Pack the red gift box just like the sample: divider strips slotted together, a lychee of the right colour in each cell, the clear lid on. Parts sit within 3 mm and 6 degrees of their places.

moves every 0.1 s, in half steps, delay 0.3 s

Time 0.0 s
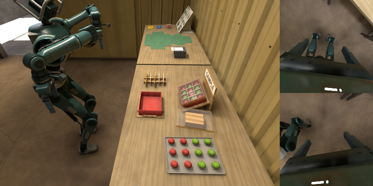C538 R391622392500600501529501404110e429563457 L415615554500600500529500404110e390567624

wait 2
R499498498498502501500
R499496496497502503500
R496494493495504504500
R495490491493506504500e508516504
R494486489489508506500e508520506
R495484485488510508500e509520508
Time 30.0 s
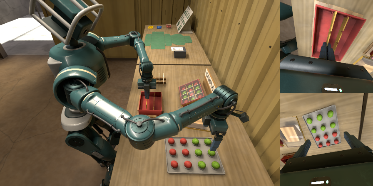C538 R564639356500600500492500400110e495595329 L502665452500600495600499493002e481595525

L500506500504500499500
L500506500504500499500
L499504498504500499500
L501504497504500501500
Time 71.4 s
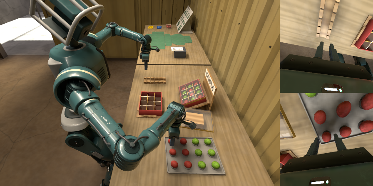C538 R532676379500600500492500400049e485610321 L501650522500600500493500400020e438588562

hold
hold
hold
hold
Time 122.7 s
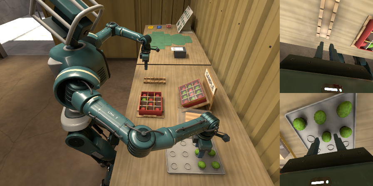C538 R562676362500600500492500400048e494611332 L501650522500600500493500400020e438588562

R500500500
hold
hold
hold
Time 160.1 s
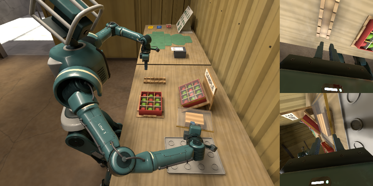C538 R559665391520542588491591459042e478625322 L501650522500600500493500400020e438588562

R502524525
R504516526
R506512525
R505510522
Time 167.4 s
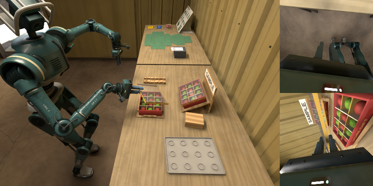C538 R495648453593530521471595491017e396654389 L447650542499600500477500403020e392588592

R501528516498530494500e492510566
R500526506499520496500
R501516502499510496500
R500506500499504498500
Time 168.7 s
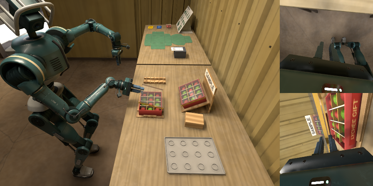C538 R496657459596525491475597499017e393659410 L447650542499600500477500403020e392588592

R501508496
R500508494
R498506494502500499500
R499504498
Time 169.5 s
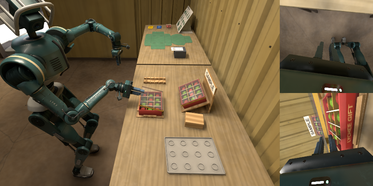C538 R496660458596525493475597500017e392660409 L447650542499600500477500403020e392588592

R498504501
R496506501
R496506501
hold
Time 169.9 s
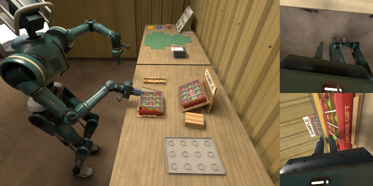C538 R496661457596526493474597502017e391660409 L447650542499600500477500403020e392588592

hold
R498500501500500500515
R498500501500500500505
hold
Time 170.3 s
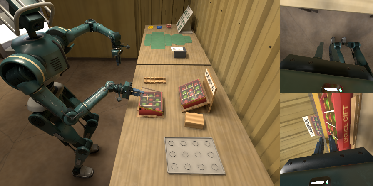C538 R496662457596526494475597502017e391660408 L447650542499600500477500403020e392588592

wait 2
R498500501
R496502499501500502500
R494504500501500504500
R494504500502500506500
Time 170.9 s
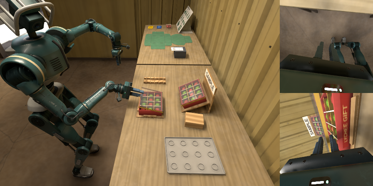C538 R495662458596526494475597502022e390661408 L447650542499600500477500403020e392588592

R494504500
R492502501499500504500
R492502501499500504500
R494502502499500504500
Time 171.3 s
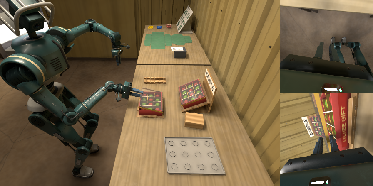C538 R494662458596528494472596503022e390661408 L447650542499600500477500403020e392588592

R494504502
R494504500501500502500
R494508500
R496508499
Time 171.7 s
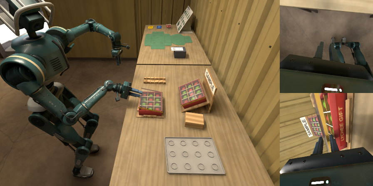C538 R493663458595531494469595502022e389661409 L447650542499600500477500403020e392588592

R496510499
R496512499
R496512501
R498512501e501500497
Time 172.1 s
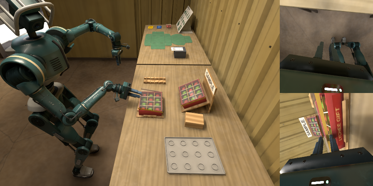C538 R492664458595532494468595502022e388662408 L447650542499600500477500403020e392588592

R496510501e501500497
R496508499e497500499
R494508500e496502499
R494510500
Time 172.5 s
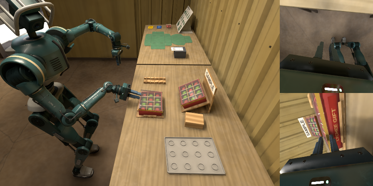C538 R491667458595532494468595502022e387662408 L447650542499600500477500403020e392588592

R496510501
R500510500
R500512500
R500512500
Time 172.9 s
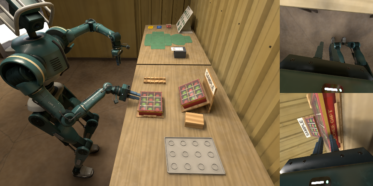C538 R490669458595532494468595502022e386663408 L447650542499600500477500403020e392588592

R500512500
R500512500
hold
hold
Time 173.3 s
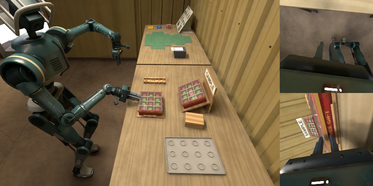C538 R490671458595531494469595502022e386663408 L447650542500600500477500403020e392588592

R500508500501500504505
R498508501499500504506
R492502501
R482496502501500502500
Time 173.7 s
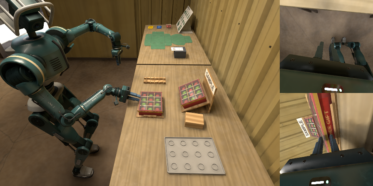C538 R490671458595530494470595502023e385663408 L447650542500600500477500403020e392588592

R467488502
R456472501e480506490
R461446502e489504493
R472422503e503500501
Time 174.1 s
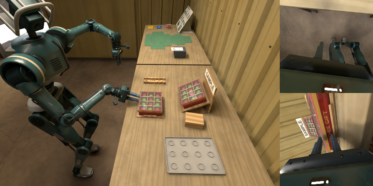C538 R487671458594532494468595502029e383664408 L447650542499600500477500403020e392588592

R476412504e509496510
R478414503e514494512
R484432501
R489454499
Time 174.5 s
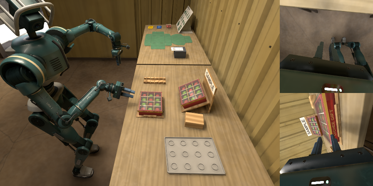C538 R479659459594532494468595503029e382664407 L447650542499600500477500403020e392588592

R494476500
hold
hold
hold
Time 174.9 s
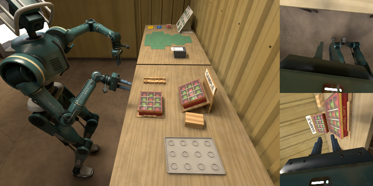C538 R475646459594532494468595503029e384663409 L447650542499600500477500403020e392588592

hold
hold
hold
hold
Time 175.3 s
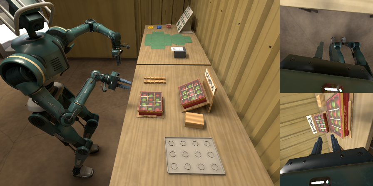C538 R475645459594532494468595503029e384663409 L447650542499600500477500403020e392588592

hold
hold
hold
hold
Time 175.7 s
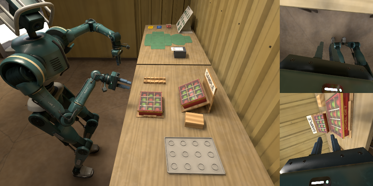C538 R475645459594532494468595503029e384663409 L447650542500600500477500403020e392588592

done
